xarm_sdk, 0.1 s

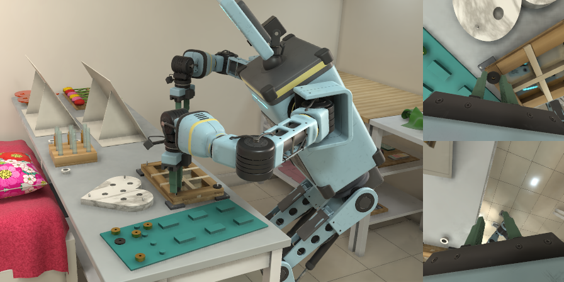R 386 -374 107, -1 0 -100, -71 -71 1, 40. L 498 206 61, 0 1 -100, -51 -86 0, 28. Base. Camera 708 1622 727, -21 -92 -34, -98 21 3
right.set_servo_cartesian([386.3, -373.7, 107.2, 179.7, 0.1, -45.0])
right.set_gripper_position(308)
left.set_servo_cartesian([497.5, 206.1, 61.0, -179.9, 0.4, -31.0])
left.set_gripper_position(213)
base.move(0.0, 0.0, 0.0)

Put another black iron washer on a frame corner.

right.set_servo_cartesian([386.4, -373.8, 107.2, 179.6, 0.1, -45.0])
left.set_servo_cartesian([497.6, 206.0, 55.9, -179.9, 0.4, -31.0])
left.set_gripper_position(0)
base.move(0.0, 0.1, 0.0)
